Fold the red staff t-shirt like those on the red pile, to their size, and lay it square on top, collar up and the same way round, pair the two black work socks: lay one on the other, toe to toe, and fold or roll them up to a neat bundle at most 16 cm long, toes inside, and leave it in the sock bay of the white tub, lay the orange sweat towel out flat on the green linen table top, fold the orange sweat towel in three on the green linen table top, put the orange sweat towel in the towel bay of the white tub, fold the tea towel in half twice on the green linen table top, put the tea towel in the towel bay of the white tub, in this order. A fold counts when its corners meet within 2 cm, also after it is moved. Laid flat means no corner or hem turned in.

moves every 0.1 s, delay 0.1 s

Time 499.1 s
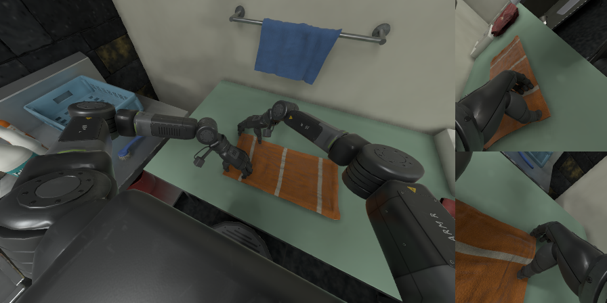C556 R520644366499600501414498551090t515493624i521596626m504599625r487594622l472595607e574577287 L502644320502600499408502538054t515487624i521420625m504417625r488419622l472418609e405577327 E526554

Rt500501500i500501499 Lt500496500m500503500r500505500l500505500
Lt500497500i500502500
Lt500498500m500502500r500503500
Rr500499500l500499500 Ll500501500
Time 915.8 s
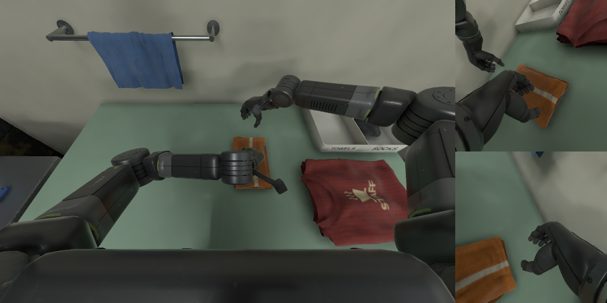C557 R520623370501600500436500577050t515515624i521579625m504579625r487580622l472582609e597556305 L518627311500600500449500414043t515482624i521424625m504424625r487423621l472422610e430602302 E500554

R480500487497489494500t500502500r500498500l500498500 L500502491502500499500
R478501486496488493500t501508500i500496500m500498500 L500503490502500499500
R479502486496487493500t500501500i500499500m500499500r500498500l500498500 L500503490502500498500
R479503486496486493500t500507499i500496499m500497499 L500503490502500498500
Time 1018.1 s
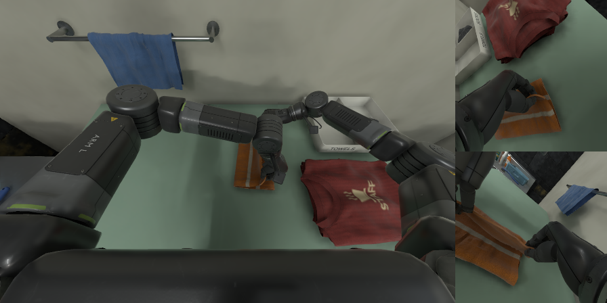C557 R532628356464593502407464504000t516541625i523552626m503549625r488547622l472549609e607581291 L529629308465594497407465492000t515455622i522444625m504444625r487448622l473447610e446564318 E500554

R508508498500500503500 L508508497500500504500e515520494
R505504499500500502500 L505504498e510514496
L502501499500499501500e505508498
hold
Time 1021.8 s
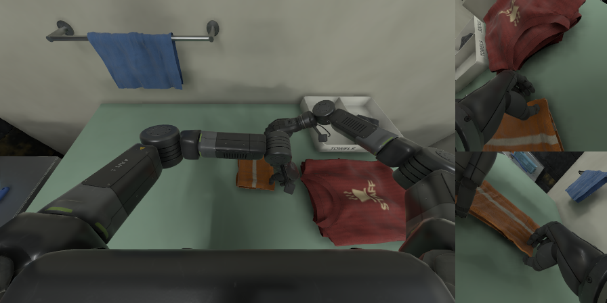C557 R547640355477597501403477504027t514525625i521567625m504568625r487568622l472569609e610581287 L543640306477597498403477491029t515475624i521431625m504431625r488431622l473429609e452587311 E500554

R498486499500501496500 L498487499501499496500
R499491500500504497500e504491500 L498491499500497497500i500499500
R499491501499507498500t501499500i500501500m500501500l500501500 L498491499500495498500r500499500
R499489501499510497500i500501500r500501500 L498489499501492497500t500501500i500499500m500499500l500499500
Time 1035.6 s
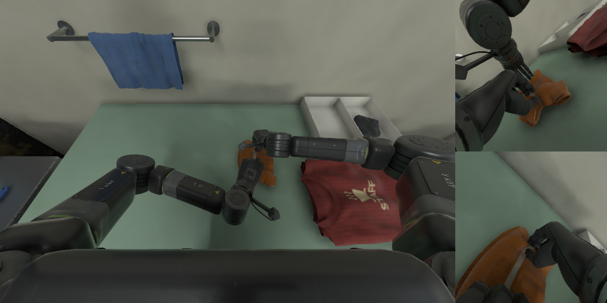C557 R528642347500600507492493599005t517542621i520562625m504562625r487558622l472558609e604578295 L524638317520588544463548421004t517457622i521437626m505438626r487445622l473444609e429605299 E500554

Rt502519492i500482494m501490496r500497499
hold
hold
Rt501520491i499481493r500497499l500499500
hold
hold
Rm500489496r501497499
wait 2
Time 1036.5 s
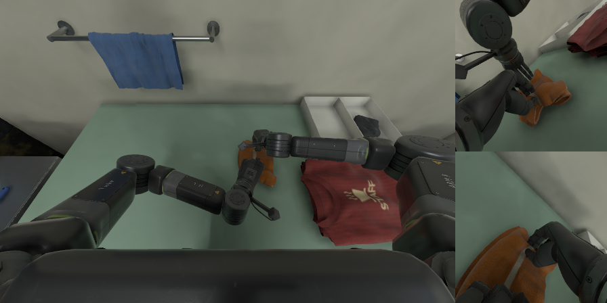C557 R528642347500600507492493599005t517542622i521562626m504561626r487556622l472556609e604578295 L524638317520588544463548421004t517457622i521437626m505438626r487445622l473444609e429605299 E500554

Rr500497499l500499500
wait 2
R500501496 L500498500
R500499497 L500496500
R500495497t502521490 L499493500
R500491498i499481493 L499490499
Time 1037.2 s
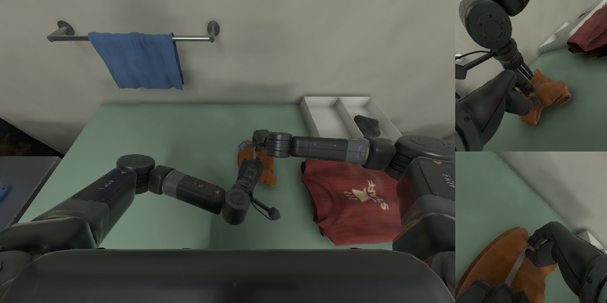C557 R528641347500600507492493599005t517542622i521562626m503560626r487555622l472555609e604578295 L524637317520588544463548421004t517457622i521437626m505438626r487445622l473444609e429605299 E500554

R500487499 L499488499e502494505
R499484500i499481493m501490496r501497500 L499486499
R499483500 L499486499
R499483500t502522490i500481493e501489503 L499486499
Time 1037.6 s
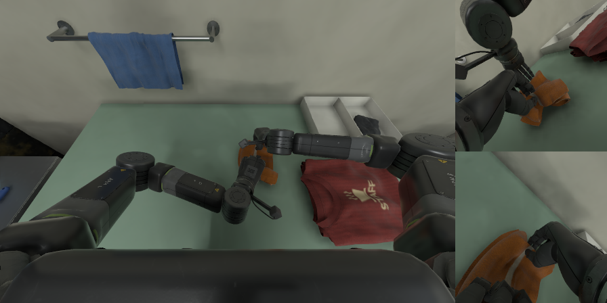C557 R528638347500600506492494599004t516541622i520561626m503560626r487555622l472555609e605576295 L524634318520588544463548421004t517457622i521437626m505438626r487445622l473444609e429603301 E500554

R500484500m501490496l500499500 L499487499
R499486500i500480493 L499488500
R499490500 L500491499
R499493500t502523489m501489495r500497499 L500494499
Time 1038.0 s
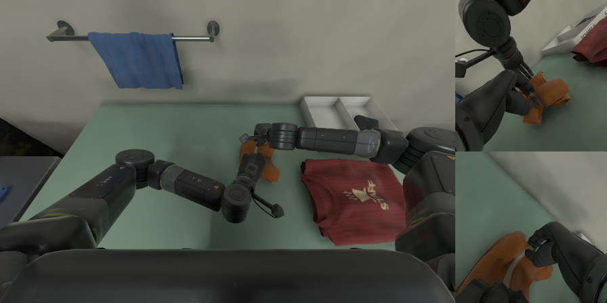C557 R528632347500600506492494599004t517541622i521561626m503559626r488554623l472554609e605573296 L524629317520588544463548421004t517457622i521437626m505438626r487445622l473444609e430602302 E500554

Rt502524489l501499500 L499497499
R499497499i499480492
hold
hold
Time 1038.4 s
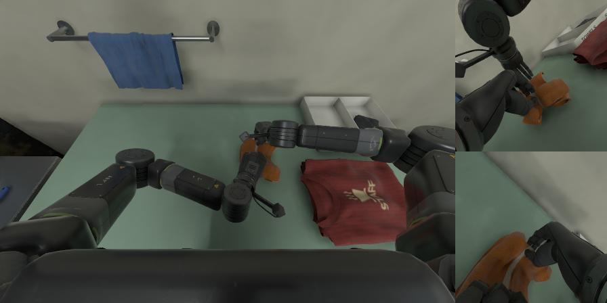C557 R528630347500600506492494599004t517541623i521560626m504559626r487553622l473553609e605572296 L524627317520588544463548421004t517457622i521437626m505438626r487445622l473444609e430602302 E500554

hold
Rr500498499
hold
R499498500 L499498500
R500497500 L499497500
R500494501 L500494501
R500491503 L500491503
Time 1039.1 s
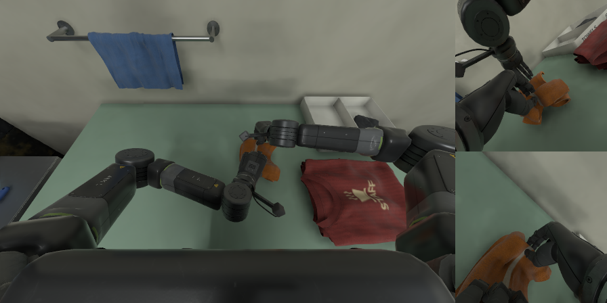C557 R528630347500600506492494599004t517541623i522560626m504559626r487552622l473553609e605572296 L524627318520588544463548421004t517457622i521437626m505438626r487445622l473444609e430602302 E500554

R500489504 L501489504
R500489505 L500488504
R500489504 L500488504e502492506
R500488504 L500488504
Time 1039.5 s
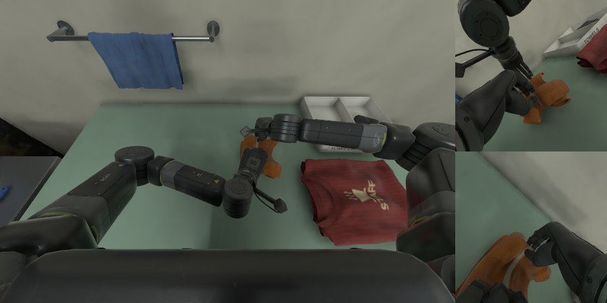C557 R528626349500600506492494599004t517541623i522560626m504559626r487552622l473553609e605570297 L525623319520588544463548421004t517457622i521437626m505438626r487445622l473444609e430600303 E500554

R500489504 L500490504
R500492503 L500492503
R500495501
L499497500
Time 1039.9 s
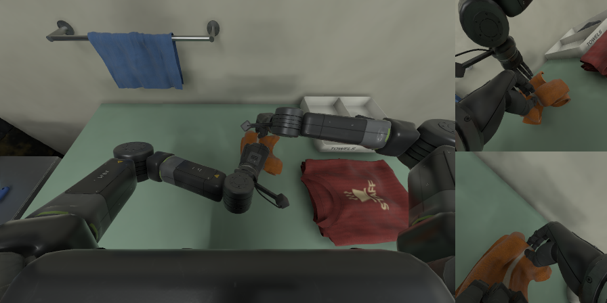C557 R529623351500600506492494599004t517541623i522560626m504559626r487552622l473553609e606569297 L525620321520588544463548421004t517457622i521437626m505438626r487445622l473444609e431598305 E500554

hold
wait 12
R499497501 L499497501
R499494504 L500494504
R499489509 L501490509
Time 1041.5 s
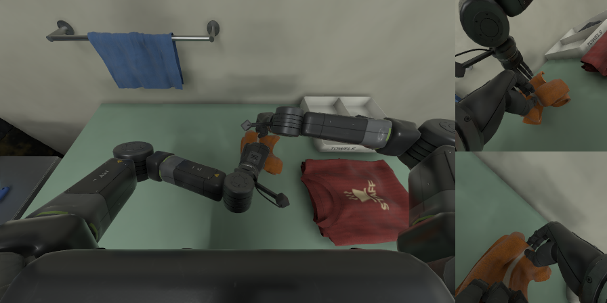C557 R529622351500600506492494599004t517541623i522560626m504559626r487552622l473553609e606568297 L525620321520588544463548421004t517457622i521437626m505438626r487445622l473444609e431597305 E500554

R500485513 L501486514
R501483517 L502483518
R502482519e497488505 L502482520e500486508
R502484520 L503484521e501486508
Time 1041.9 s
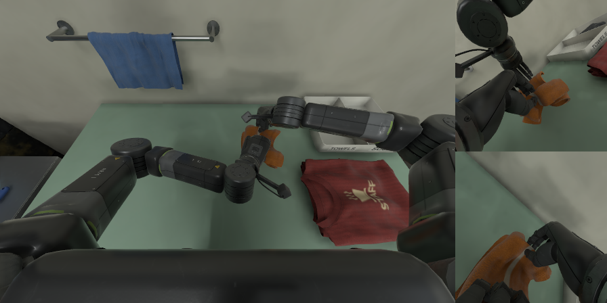C557 R529618356500600506492494599004t517541623i522560626m504559626r487552622l473553609e605566298 L526615326520588544463548421004t517457622i521437626m505438626r487445622l473444609e431595307 E500554

R502486521 L503486521e501487507
R501489521 L504490521500499500500e502491505
R502491522501499500500m501489495 L504492522e503492504
R503494522501498500500 L505495522501498499500e505494503
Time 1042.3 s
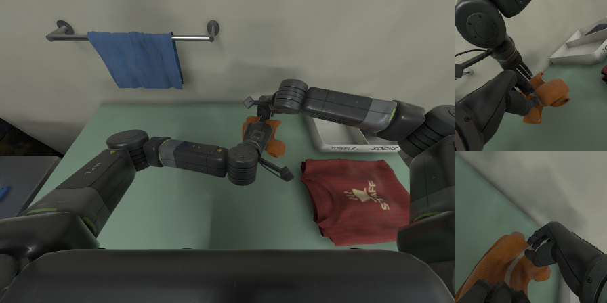C557 R530613364500600506492494599004t517541623i522560626m504559626r487552622l473553609e603562300 L527610335519588544463548420004t517457622i521437626m505438626r487445622l473444609e431590310 E500554

R503496522500497500500 L505496522501497499500
R503497522500496500500 L506497522501496499500
R503497523500496500500 L506497523500496500500
R504497523501497500500 L506498523500496500500
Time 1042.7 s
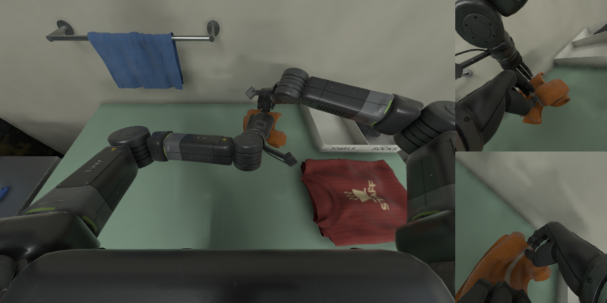C557 R531612372500600506489494599004t518541623i522560626m504559626r487552622l473553609e601562302 L529609343519587545466548419004t517457622i521437626m505438626r487445622l473444609e433588311 E500554

R504496523501497500500 L506497523500496500500
R504497523501496500500 L507497523501497500500e512493503
R505497523500496500500 L508497524501497500500e513492503
R505498524500497500500 L509497523501497500500e514493503
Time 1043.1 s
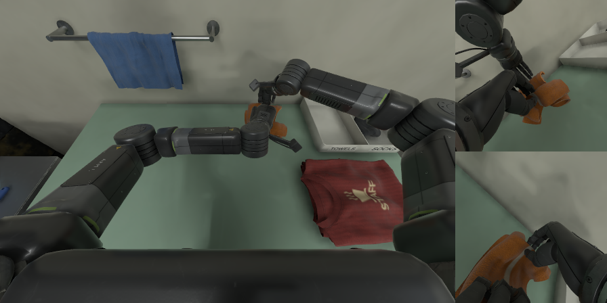C557 R533611382499600506483494598004t518541623i522560626m504559626r487552622l473553609e598561304 L532609353516588545470548417004t517457622i522437626m505438626r487445622l473444609e438586311 E500554

R505498524501497500500 L508498523500496499500e515496502
R505498525501497500500 L509498524500496499500
R505497525501496500500 L509498525500496499500
R505497524500496500500 L509497523501497500500e517488503
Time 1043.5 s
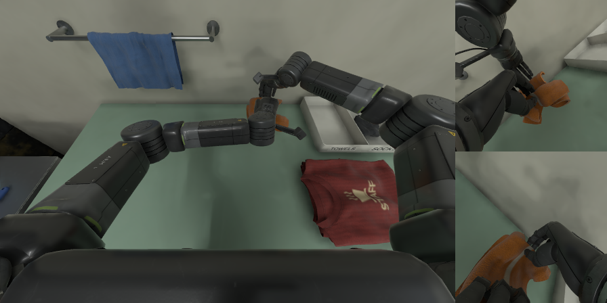C557 R536611392499600506479494598004t518541623i522560626m504558626r487552622l473553609e594561306 L536609363514588546474548416005t517457622i522437626m505438626r487445622l473444609e443584312 E500554

R505498521 L508498520501497500500e515482505
R504498515501498499500 L506498515e512485504
R502499510 L504499509500498500500
R501498504501499500500 L501498504
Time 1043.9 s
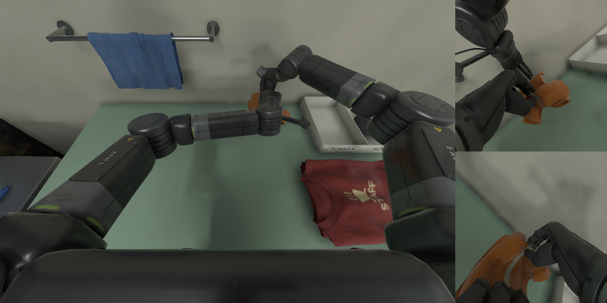C557 R538611400499600506475494597004t518541623i522560626m504558626r487551622l473553609e589562309 L539609371512588547477548415005t517457622i522437626m505438626r487445622l473444609e449579313 E500554

hold
hold
hold
R499499499
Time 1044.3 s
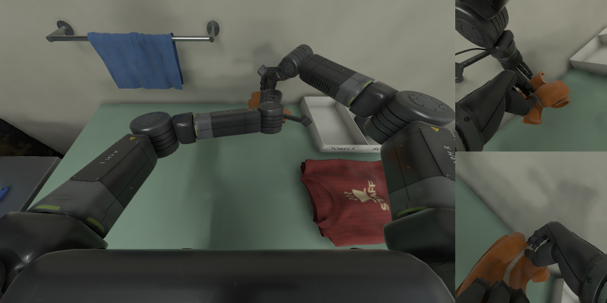C557 R538611402499600507474493596004t518541623i522560626m504558626r487551622l473553609e589562309 L540608372511588547478548415005t517457622i522437626m505438626r487445622l473444609e450579314 E500554

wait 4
B500497500
B500489499
B500479498
B501470496
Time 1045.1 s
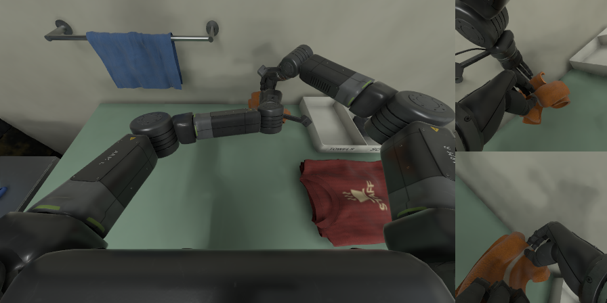C557 R539610402499600507474493596004t518541623i522560626m504558626r487551622l473553609e589562309 L541608372512588547479548415005t517457622i522437626m505438626r487445622l473444609e451579314 E500554

B501461495
B501453495
B501447495
B501444494
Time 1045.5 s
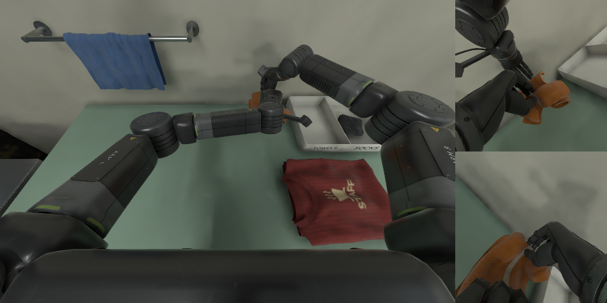C557 R539611402499600507474493596004t518541623i522560626m504558626r487551622l473553609e586562309 L540608372511588547478548415005t517457622i522437626m505438626r487445622l473444609e448579313 E500554

B501441493
B501440493
R498498499 B501440493
B501444494
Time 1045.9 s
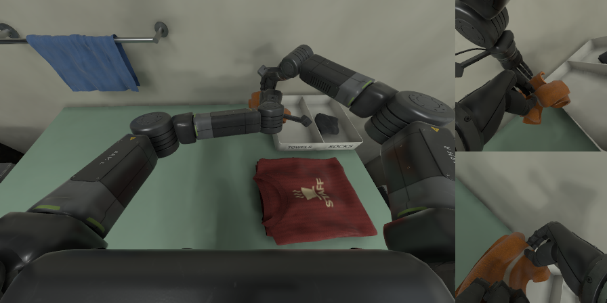C557 R538611402499600507474493596004t518541623i522560626m504558626r487551622l473553609e585562309 L540608372511588547478548415005t517457622i522437626m505438626r487445622l473444609e447579313 E500554

B501449494
B501455495
B501462496
B500471497
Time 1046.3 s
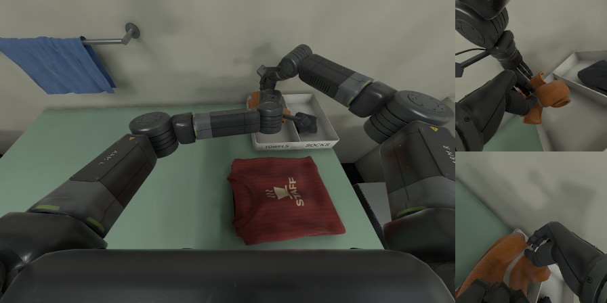C557 R537611402498600507474493596004t518541623i522560626m504558626r487551622l473553609e585562309 L539608372511588547478548415004t517457622i522437626m505438626r487445622l473444609e447579313 E500554

B500481498
B500491499
R497498498500500499500
hold
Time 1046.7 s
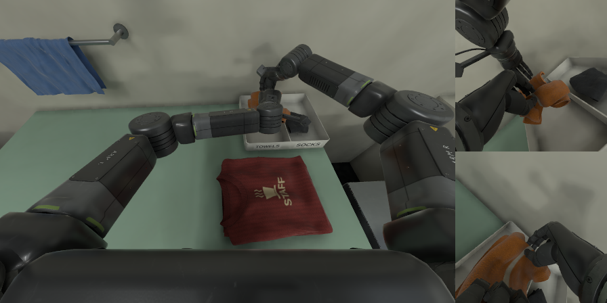C557 R537611402498600507474493596004t518541623i522560626m504558626r487551622l473553609e587562310 L539608372511588547478548415004t517457622i522437626m505438626r487445622l473444609e448579314 E500554

hold
hold
hold
hold
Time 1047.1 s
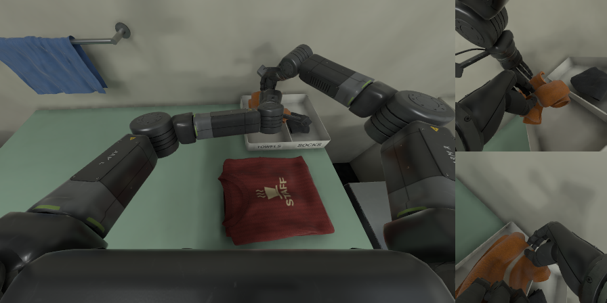C557 R538611402499600507474493596004t518541623i522560626m504558626r487551622l473553609e589562309 L540608372511588547478548415004t517457622i522437626m505438626r487445622l473444609e451579314 E500554

hold
hold
hold
hold
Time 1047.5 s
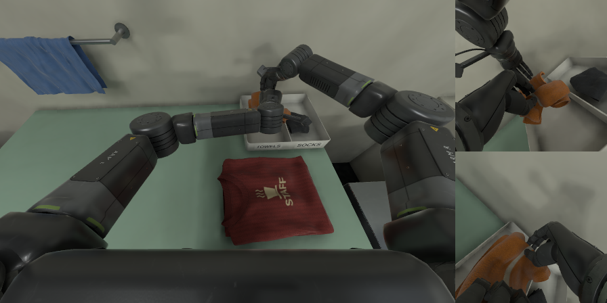C557 R538611402499600506474493596004t518541623i522560626m504558626r487551622l473553609e588562309 L540608372511588547478548415004t517457622i522437626m505438626r487445622l473444609e450579314 E500554

R499500499 L499499499
R499501500 L499501500
R497504501 L498503501
R496506502 L497505502
R496508502 L496506502
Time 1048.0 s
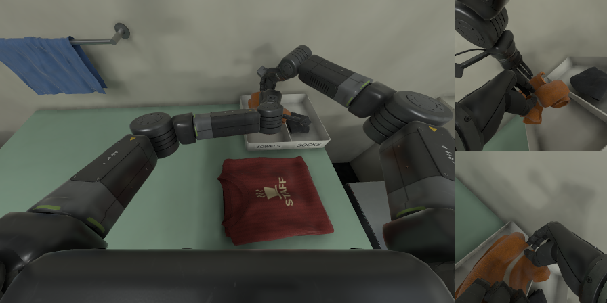C557 R538612402499600507474493596004t518541623i522560626m504558626r487551622l473553609e588562310 L540609373511588547478548415004t517457622i522437626m505438626r487445622l473444609e450579313 E500554

R496508502 L496507502
R496508502 L497508501
R496508502 L497508501
R497509502 L497508501
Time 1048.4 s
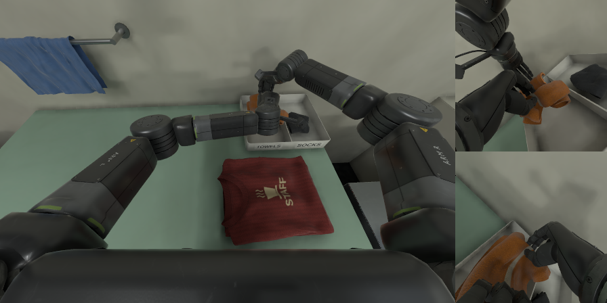C557 R537615403499600506474494596004t518541623i522560626m504558626r487551622l473553609e586564310 L539612374511588547478548415004t517457622i522437626m505438626r487445622l473444609e450581313 E500554

R498509501 L497507502
R497509500 L497507501
R498509500 L497507501
R498510500 L498508500
